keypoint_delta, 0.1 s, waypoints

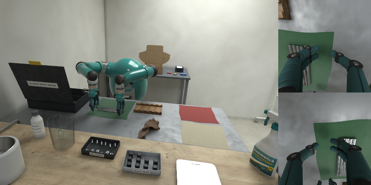R -302 568 1158, 0 100 0, 16 0 99, 30, tips 0 -24 146, 12 23 147, -12 22 146. L -113 577 1119, 0 100 0, -16 0 -99, 30, tips 0 24 145, 12 -23 146, -12 -23 146. Base. Camera 621, 1 36 93, 100 -3 0

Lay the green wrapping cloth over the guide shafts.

R502513499499500495501500504t500500500i500500500m500500500 L500505502500501495501501503t500500500i500500500m500500500 B500500500
